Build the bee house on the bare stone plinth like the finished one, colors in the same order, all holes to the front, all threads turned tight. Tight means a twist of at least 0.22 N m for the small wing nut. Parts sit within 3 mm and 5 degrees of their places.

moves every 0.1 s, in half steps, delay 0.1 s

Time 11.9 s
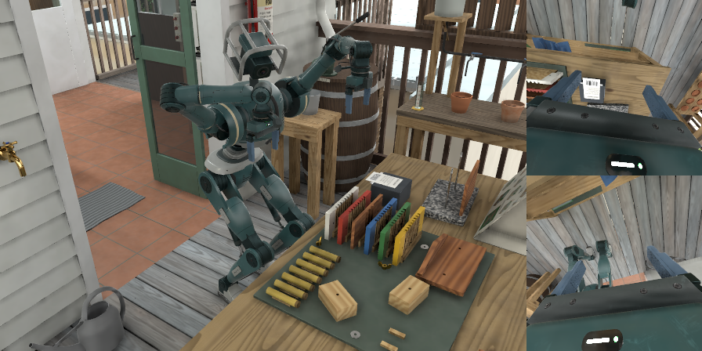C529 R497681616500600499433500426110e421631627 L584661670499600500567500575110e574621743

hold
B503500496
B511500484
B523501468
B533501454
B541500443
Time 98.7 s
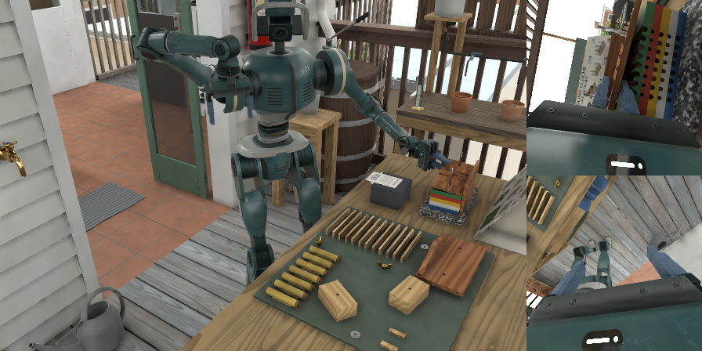C529 R473636584500600499407500463110e410587627 L661703627540501408500600501018e609685744

hold
hold
hold
L487500510
L476502520499500502500
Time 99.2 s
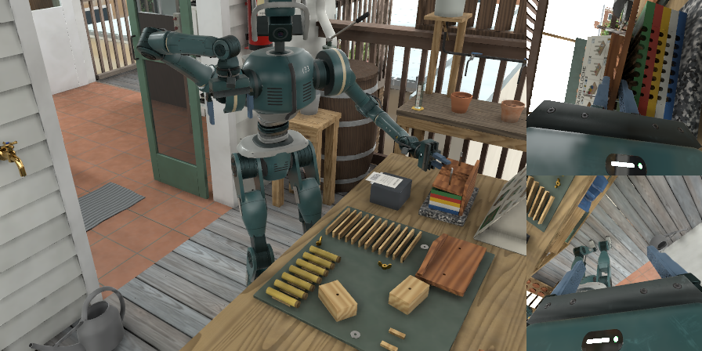C529 R473636584500600499407500463110e410587627 L661703627540501408500600501018e609686744

L471500527
L473498528
L477490529
L483476530
L491454522
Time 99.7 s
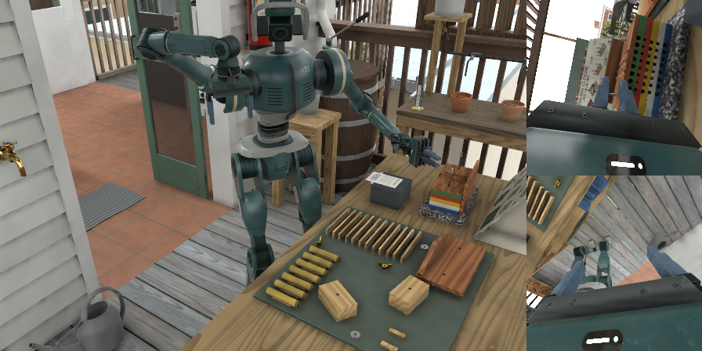C529 R473636584500600499407500463110e410587627 L654702635540501408499600501018e603684751

L495436511
L498438504
L499452502
L500474500
L500490500
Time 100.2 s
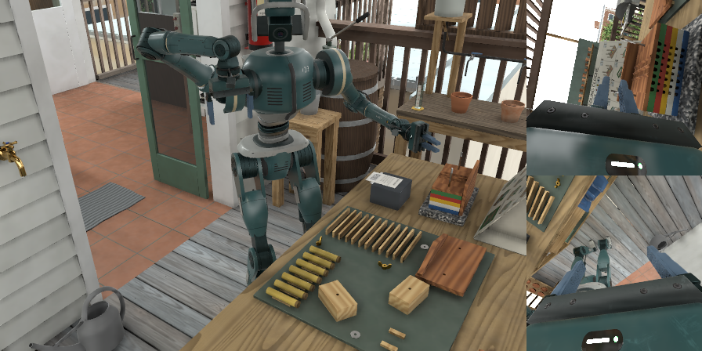C529 R473636584500600499407500463110e410587627 L653688637540501408499600501018e598684755

hold
hold
hold
B504495494
B513487485
B521478475
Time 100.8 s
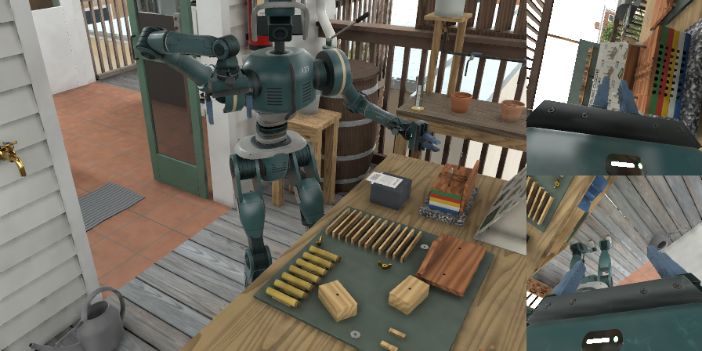C529 R471636584500600499407499464110e409587627 L652688635539501408499600501018e598684754

B526473469
B526472468
B523476473
B516483481
B507493491
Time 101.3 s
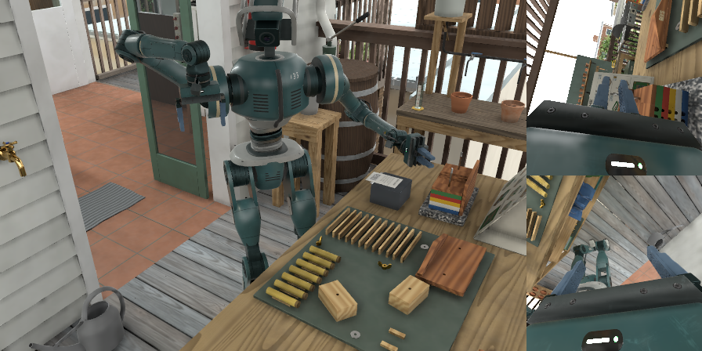C529 R451636571500600500403500474110e395587622 L636688603529501404499600501018e595685728

B501499497
B500500499
B501499499
B502498498
B503497496
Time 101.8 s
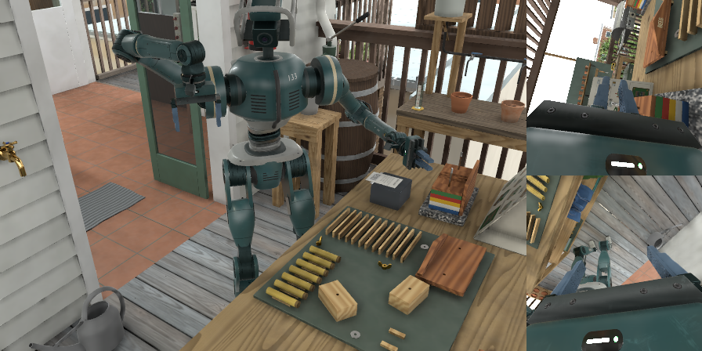C529 R449636570500600500403500476110e393587621 L635688600528501404499600501018e595684724

B504496495
B505495495
B506495494
B506494493
B506494493
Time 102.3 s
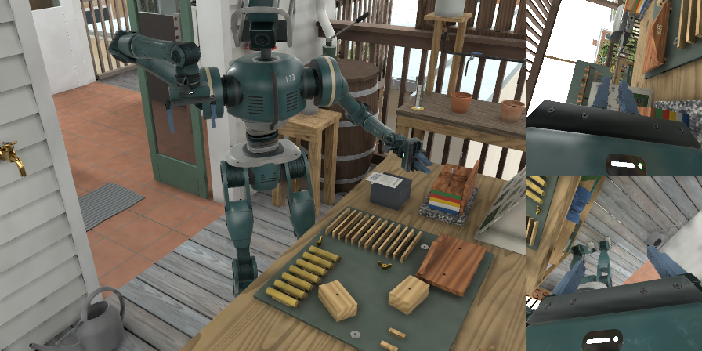C529 R445636568500600499403500477110e390587620 L631688594526501403499600501018e594684719

B506493493
B507493492
B507493491
B507493491
B507492491
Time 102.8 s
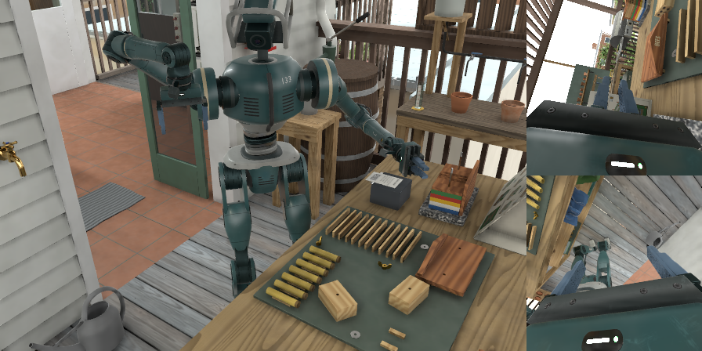C529 R439636565500600500402500480110e386587619 L626688586523501403499600501018e593685712

B508492491
B508493491
B508493491
B507492491
B507492491
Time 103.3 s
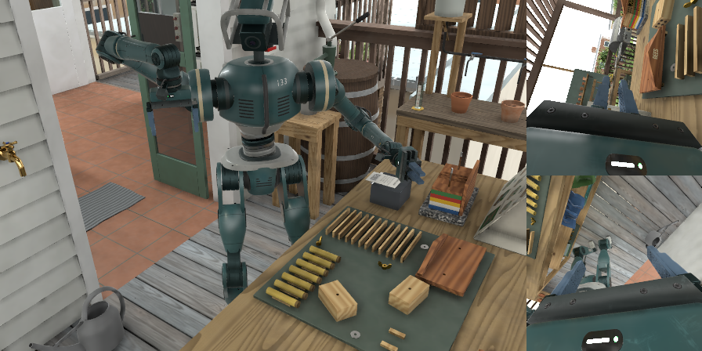C529 R433636562500600499401500484110e381587618 L620688576520501402499600501018e591685704

B507493492
B507494493
B506494493
B505494493
B505495493
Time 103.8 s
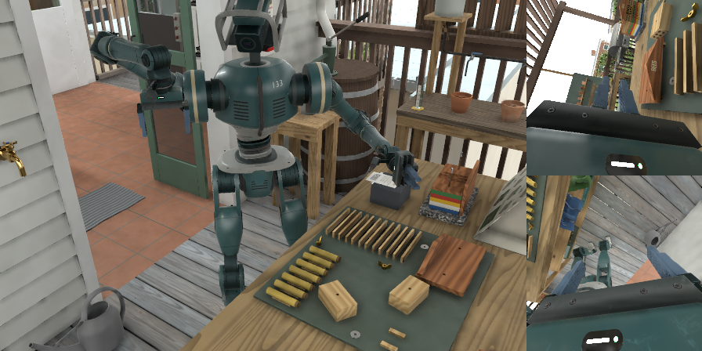C529 R427636560500600500401500487110e377587617 L615688569517501401499600501018e589685697

B505496494
B504496495
B503497497
B502497497
B502498498
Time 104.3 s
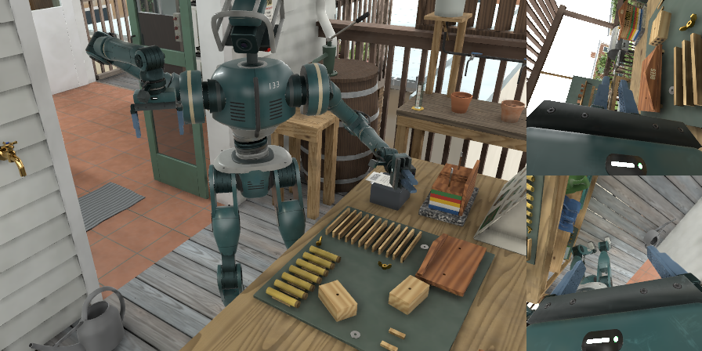C529 R423636559500600500401500488110e374587617 L611687564515501401499600501018e588685692

hold
hold
hold
B501499499
hold
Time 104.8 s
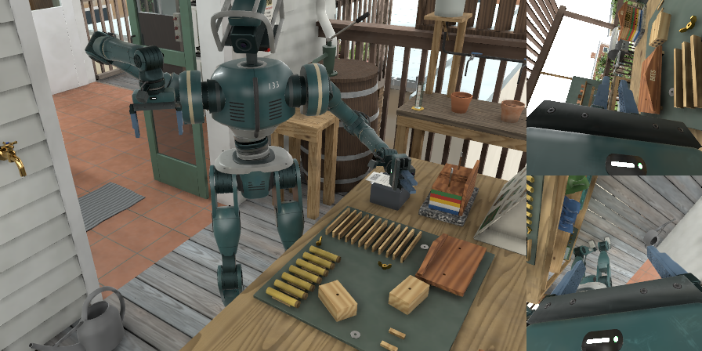C529 R423636559500600499401500489110e373587617 L611688563515501401499600501018e587685691

B501499499
B501499498
B501499498
B502498498
B502498498
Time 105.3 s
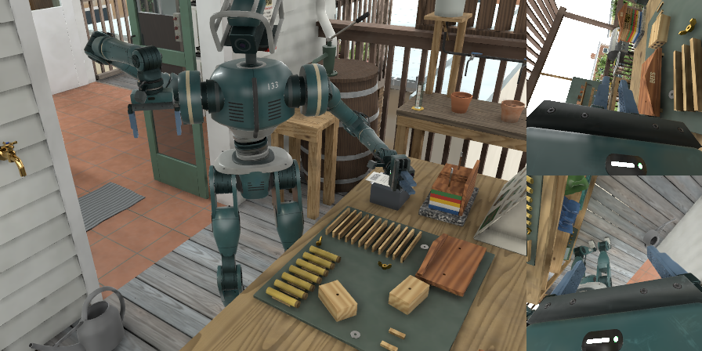C529 R421636558500600500401500489110e373587617 L609688562514501401499600501018e587684690

B502498497
B502498497
B503497497
B503497497
B503497497
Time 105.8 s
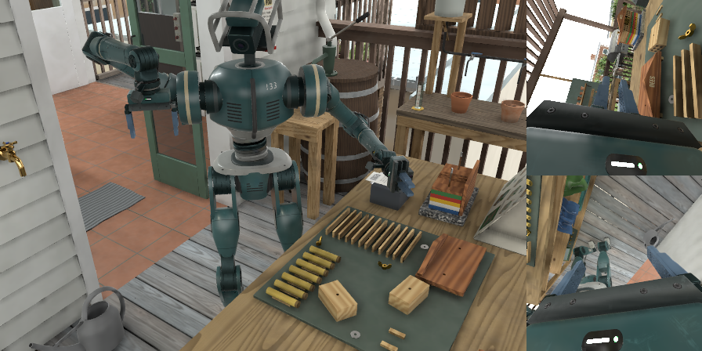C529 R419636558500600499400500490110e371587616 L607688559513501401499600501018e586685688

B503497496
B503497496
B503497496
B504496496
B504496496
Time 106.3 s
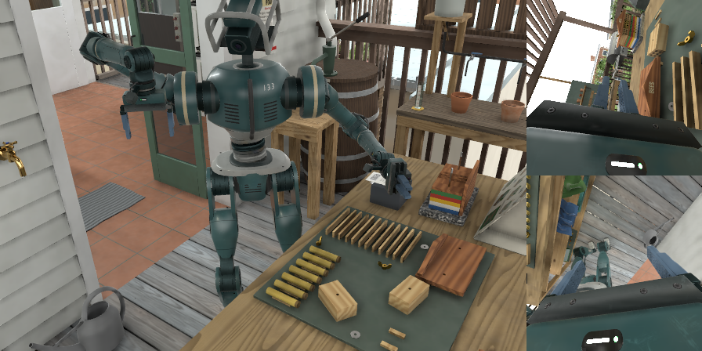C529 R416636557500600500400500492110e369587616 L604688555512501401499600501018e585685684

B504496496
B504497495
B504497495
B503496495
B503496496
